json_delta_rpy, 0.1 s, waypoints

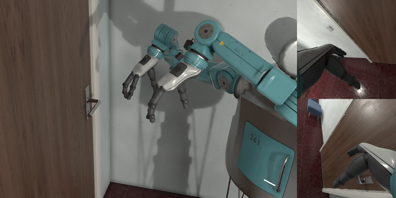R 336 -417 1153, 0 0 -100, 100 0 0, 96, tips 15 -12 123, 21 106 124, 4 106 125. L 465 -85 1282, 0 0 -100, -100 0 0, 96, tips 15 12 123, 21 -106 124, 4 -106 125. Camera 1011 614 1790, -50 -73 -47, -84 55 4

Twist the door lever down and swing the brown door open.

{"right": {"thumb": {"thumb_x": 22.0, "thumb_y": 15.5, "thumb_z": 1.0}, "index": {"index_x": 0.5, "index_y": 6.0, "index_z": -2.5}, "middle": {"middle_x": 0.0, "middle_y": 5.0, "middle_z": -0.5}}}
